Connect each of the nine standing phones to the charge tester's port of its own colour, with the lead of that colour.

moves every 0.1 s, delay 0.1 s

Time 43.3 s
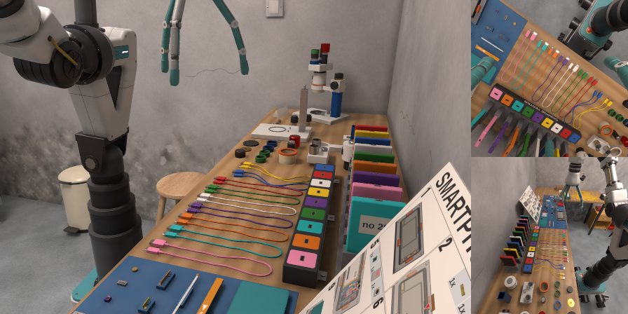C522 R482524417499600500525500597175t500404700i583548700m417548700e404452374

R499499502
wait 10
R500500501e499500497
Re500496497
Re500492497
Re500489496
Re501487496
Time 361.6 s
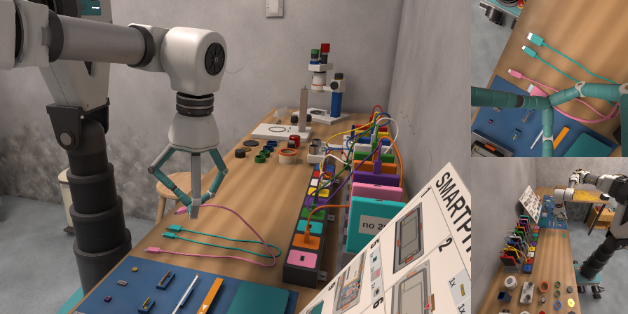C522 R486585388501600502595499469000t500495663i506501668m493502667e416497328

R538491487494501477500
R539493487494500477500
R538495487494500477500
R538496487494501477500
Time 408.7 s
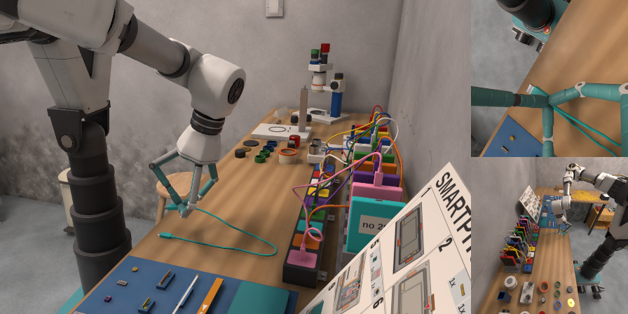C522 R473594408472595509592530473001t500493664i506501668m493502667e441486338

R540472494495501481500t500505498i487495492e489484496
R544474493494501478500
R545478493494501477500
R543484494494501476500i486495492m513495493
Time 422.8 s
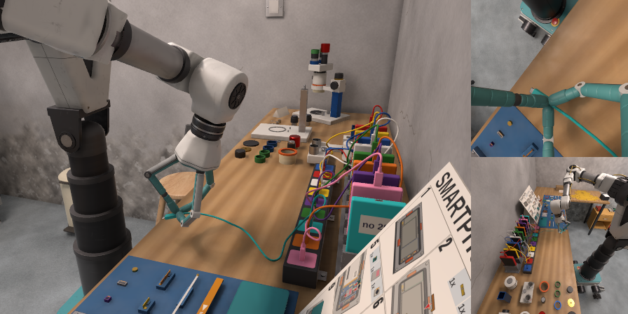C522 R470596402466594506593534485002t500492665i506501667m492503667e438490336

Ri493498496
hold
R500497501t500503499i491497495m508497496
R504487499502497498500t500506497i488495493m511495494e493493497
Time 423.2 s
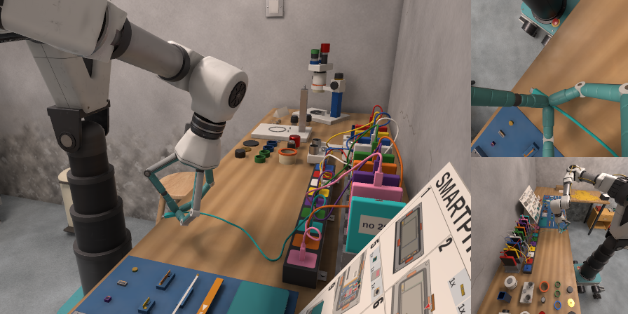C522 R469596402466594506593534485002t500492665i506501668m492503667e438489336

R509475497504494495500i487495492m512495493e486487494
R514460494506490491500t500506497
R517450492508488489500i486495492m513495493
R520447491509486488500
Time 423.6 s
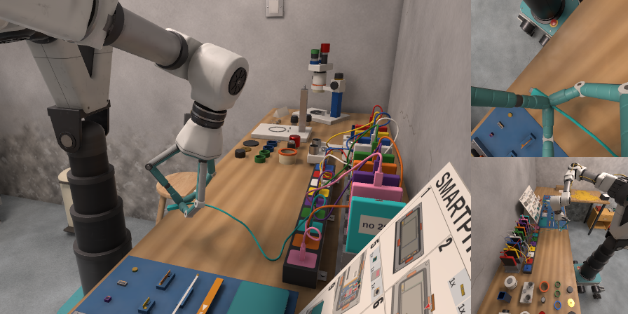C522 R473587401472596508596529494000t500495664i506501668m492502667e432484334

R522449490510485487500
R524454489510485487500
R526459488509485487500
R526463488509485487500e477495494
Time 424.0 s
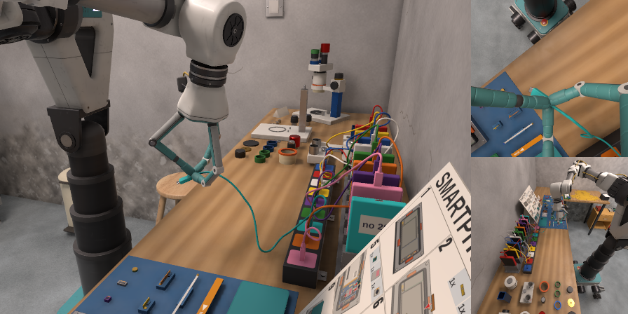C522 R483569397486598517598511516000t500495664i506501668m493502667e422481330

R528466488509485487500e480496495
R528469488510485487500e483499496
R529471487510485487500e485502496
R529473487510486487500e488503497
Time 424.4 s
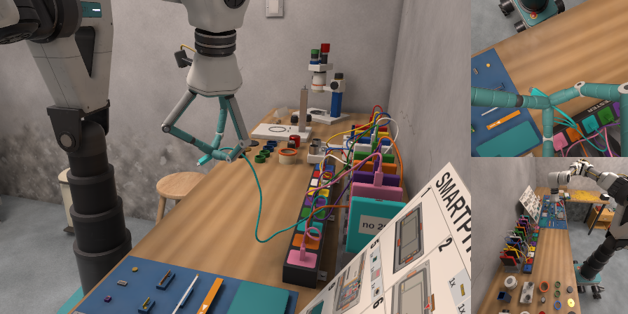C522 R493559393496597525595495532000t500495664i506501668m493502667e416480329

R530474486510486486500e492503498
R531477486509485486500e494504498
R532479485509485486500e498504499
R533482485510485486500e502503500
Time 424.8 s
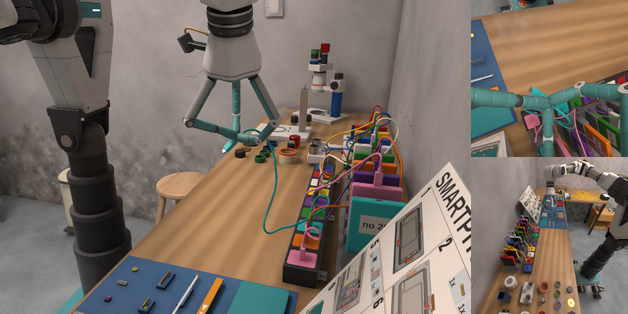C522 R506550388507592538584474547000t500495664i506501668m493502667e415481329

R534484484510485486500
R536486484510485486500
R537490483509486486500
R539494482509486487500
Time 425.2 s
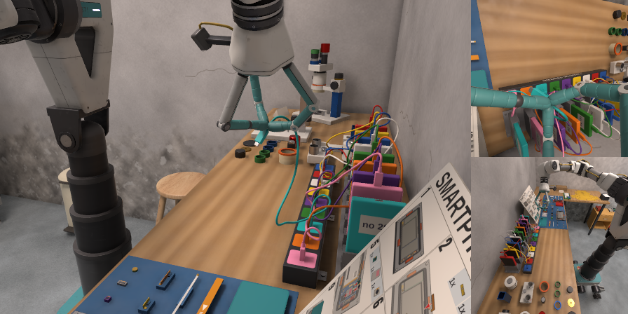C522 R518545383513585551569455557000t500495664i506501668m493502667e418482329

R540498481509486487500
R543502481510485486500
R545505480510485486500e542512514
R546508479510485486500
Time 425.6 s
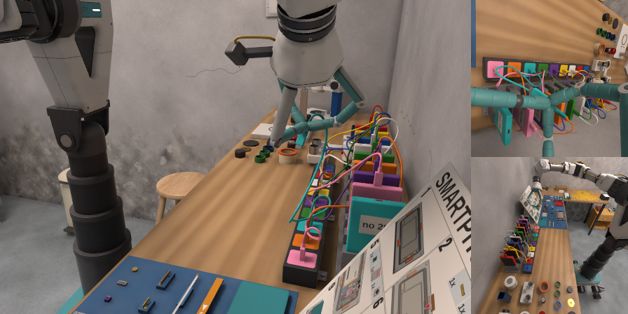C522 R531545378516577562553441561000t500495664i506501668m493502667e430486333

R547511478509486486500
R543516480507488488500
R536520484506491491500
R524521489504495494500
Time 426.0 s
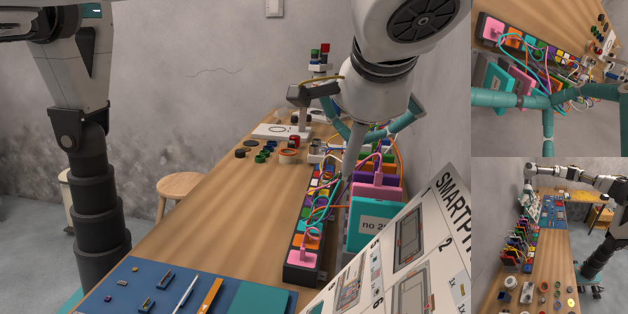C522 R547549370515568572534428561000t500495664i506501668m493502667e449492342

R514520494502497496500
R506515497500499498500
R502509500
hold
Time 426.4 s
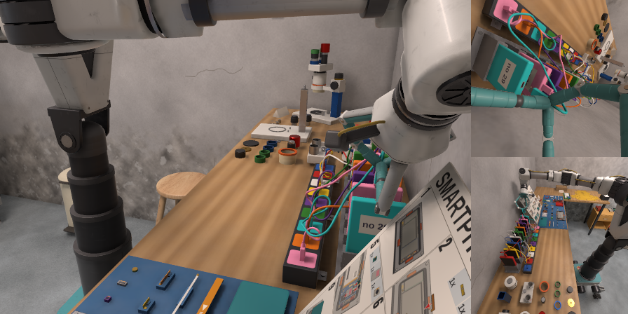C522 R553555368515565575528425560000t500495664i506501668m493502667e456497348

hold
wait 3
R498498502
R497497502
hold
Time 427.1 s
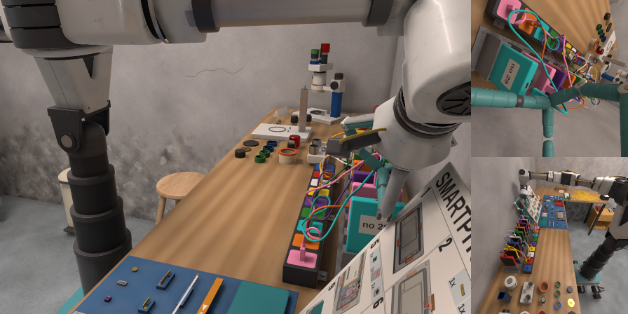C522 R553556368515565574528425560000t500495664i506501668m493502667e456497347

hold
hold
hold
R499503503499506498500e488499490
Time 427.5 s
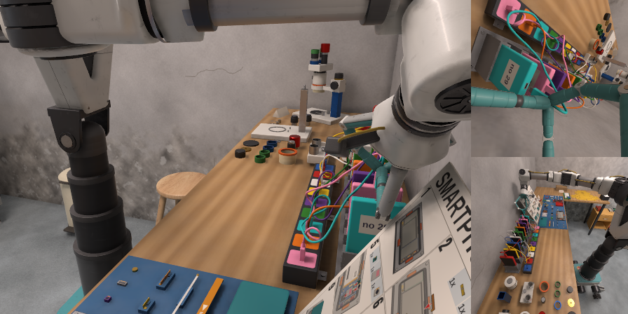C522 R553556368515565574528425560000t500495664i506501668m493502667e455497347

R498507504499510496500
R497506504499510496500
R497504503
R501502504
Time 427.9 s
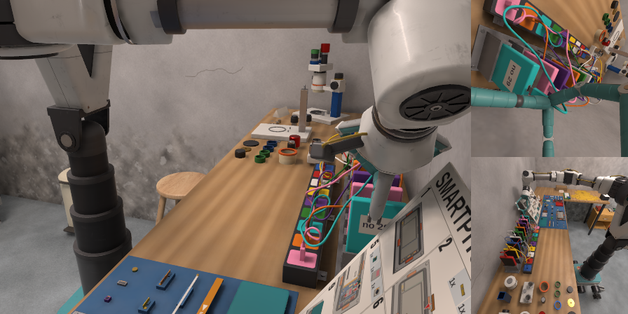C522 R553558368525565572531425558000t500495664i506501668m493502667e447496341

R502502504
R502501504
R501500504
R501501504
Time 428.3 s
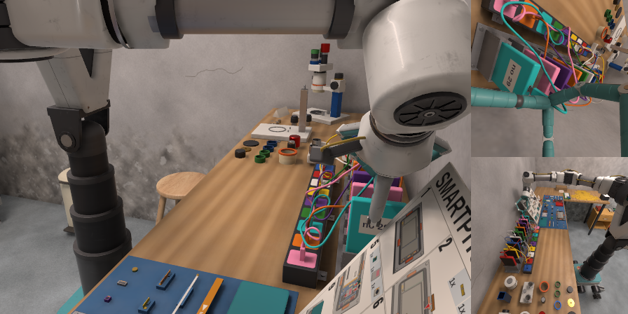C522 R554559369525565572531425558000t500495664i506501668m493502667e447497341

R502501504
hold
R500500503
hold
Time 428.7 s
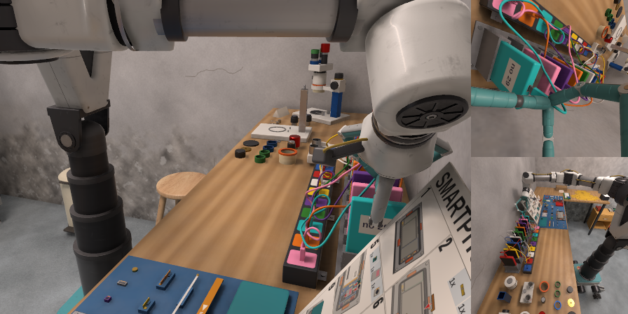C522 R555560370525565572531425558000t500495663i506501668m493502667e448497342

hold
hold
R499500501499500500500t500509495i481491487m518492488
R498501500t500511493i478490484m521490485
R498501499498500500500t500511493i478489484
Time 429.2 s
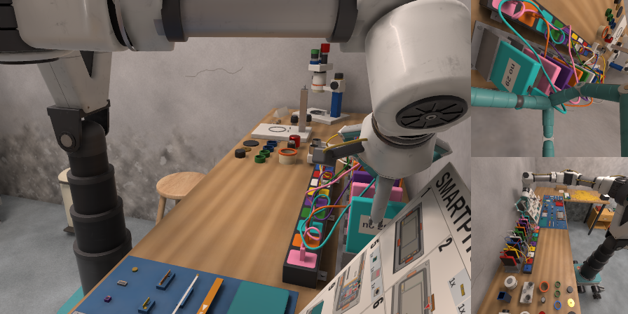C522 R555560370525566571531425558000t500496663i506501668m493502667e448497342

R497501499498500501500m521490485
R497502498497500501500
R497502497
R496503497497500501500
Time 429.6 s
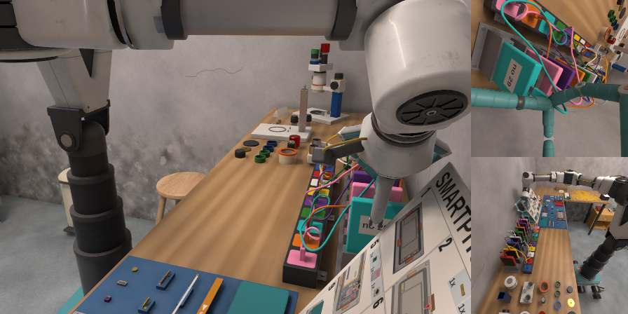C522 R554560369525567570532427560000t500497662i506502668m493503667e448497342

R496503496m521489485
R496504496497500501500
R496505496i477488484
R497507498498500501500
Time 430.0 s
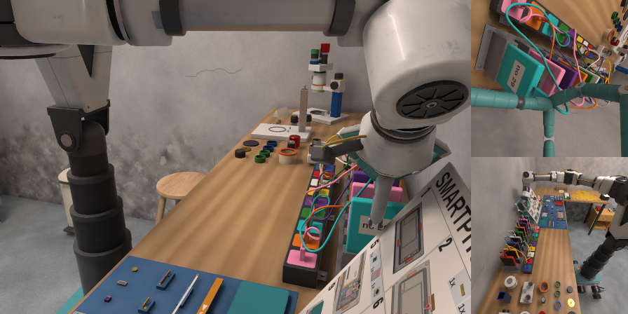C522 R554561367524570567532429562000t500497662i506502668m493503667e448496342

R498509499
R498511500
R498513500
hold
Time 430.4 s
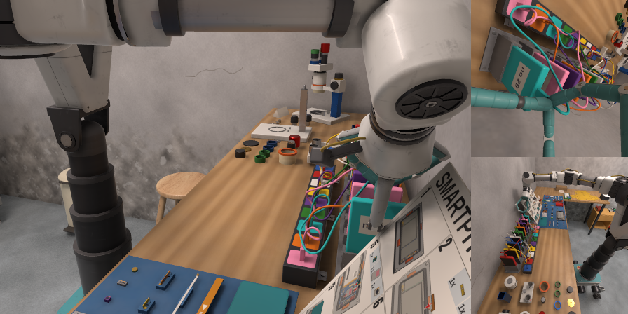C522 R554562367524570567532429563000t500498662i506503667m493503667e448497342

hold
R498510501
hold
hold
R498504502t500507497i480489487m519489488
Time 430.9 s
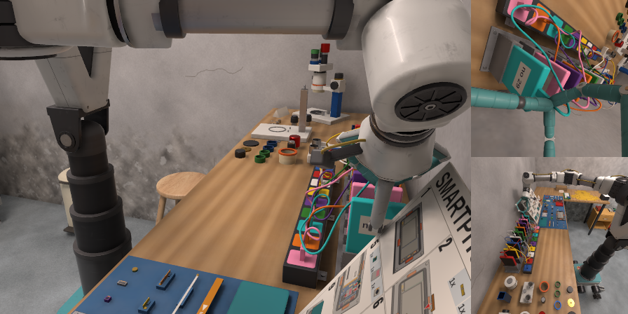C522 R554562367524571567532429563000t500498661i506503667m493504667e448497342

R499499502t500500501i489494494m510494494
R499498502t500492505i501501499m499501499
Rt500489505i505504500m495503500
Ri506505500m494504500
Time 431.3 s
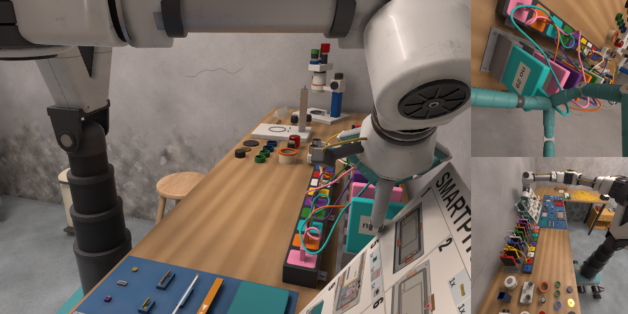C522 R554562367524571567533430563005t500491666i508504667m492504666e448497342

Ri506505501
R498497503i502501501m499501501
Ri500499500
Rm501500500
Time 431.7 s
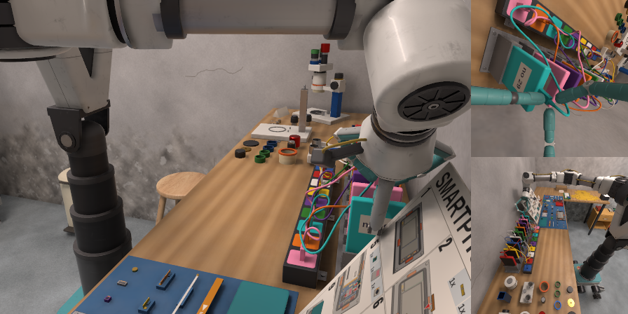C522 R554562367524571567533429563015t500487667i513507668m488507668e447497341

hold
Ri499500500
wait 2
R496489494t500498501i502501500m498501500
R493478486e501490500
R488462480499502501500t500498500
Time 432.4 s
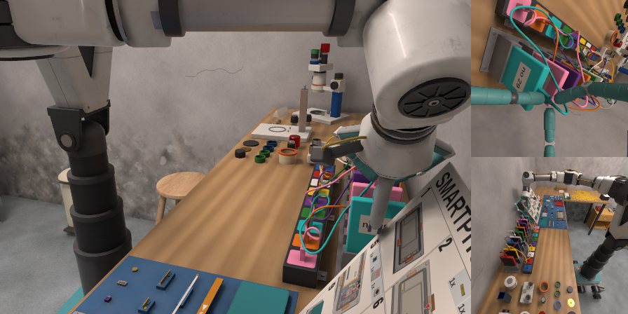C522 R553559365524570567533429563017t500485668i513507668m487507667e447495341

R482453480499504502500
R474446491498507504500
R467447502497511506500e458474480
R461453513495515508500
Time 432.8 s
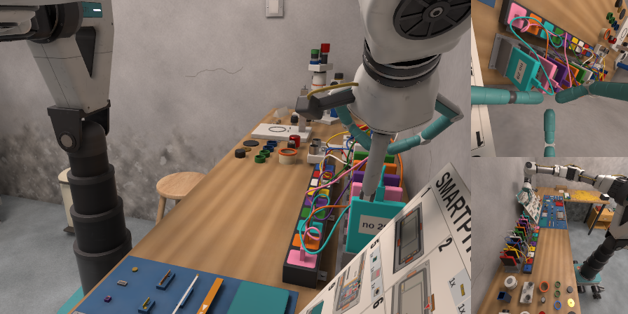C522 R546543360526573563540432562018t500484667i513507668m487508667e437487336

R457462519495517510500
R454472522495518511500
R454480522495519511500
R454485522494519511500
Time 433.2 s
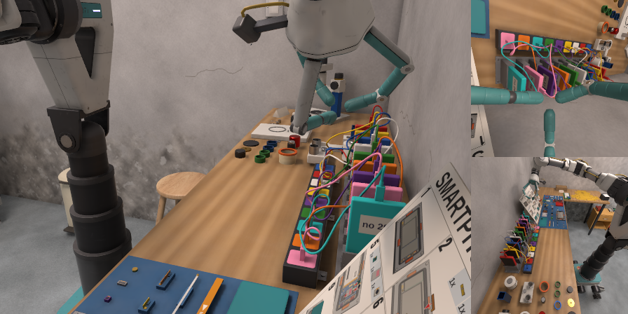C522 R529532366529581551563444554018t500484667i513507668m487508667e418481329

R454489522494519511500
R454490522494519511500e465496495
R455492521495518510500
R459493519495517509500
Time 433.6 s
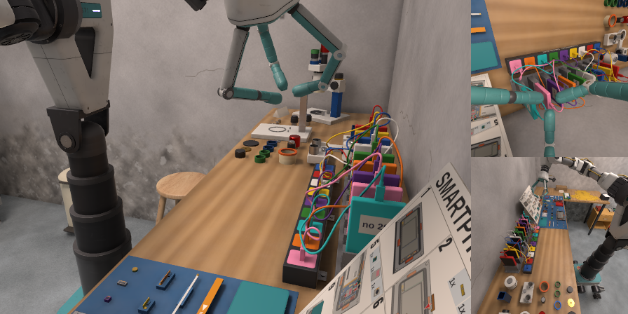C522 R516530372529587540578454543018t500484667i514507668m487508667e405480327

R464494517496515509500
R473495513497511507500
R481496510498508505500
R489497506
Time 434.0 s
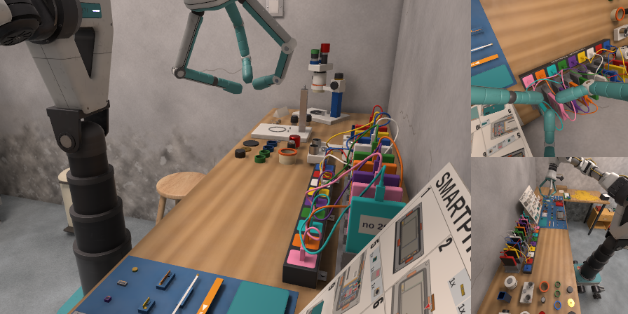C522 R505528376527591531587463532018t500484667i514507668m487508667e399481327

R494498504
hold
hold
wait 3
R500500501
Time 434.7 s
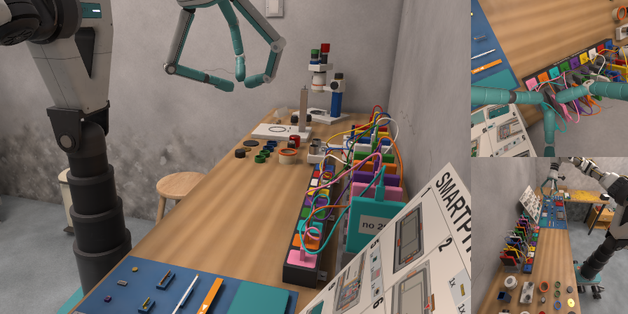C522 R504528376527591531588464531018t500484667i514507668m487508667e399481327

hold
hold
hold
hold
hold
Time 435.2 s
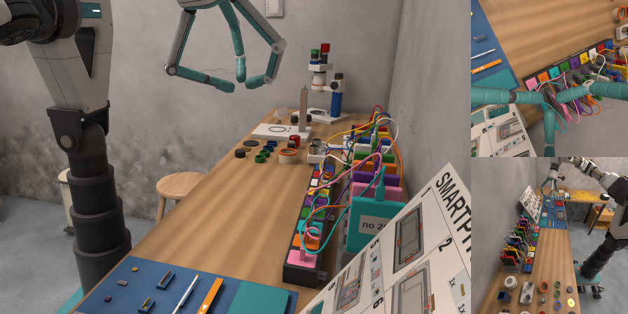C522 R504529376527591531588464531018t500484667i514507668m487508667e399481327

hold
hold
hold
hold
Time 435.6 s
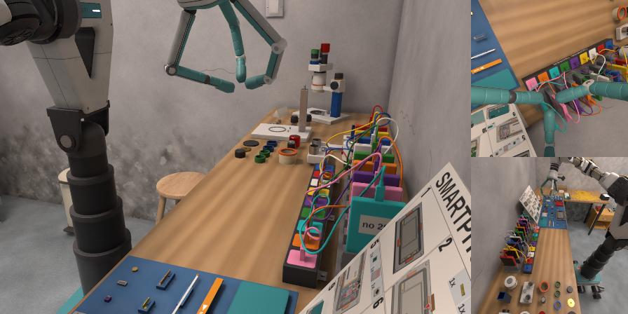C522 R504529376527591531588464531018t500484667i514507668m487508667e399481327

hold
hold
hold
hold
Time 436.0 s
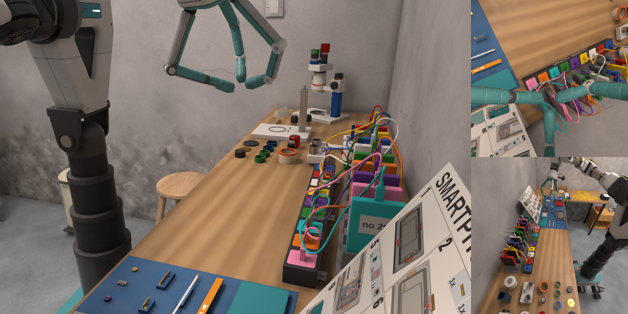C522 R504529376527591531588464531018t500484667i514507668m487508667e399481327

done
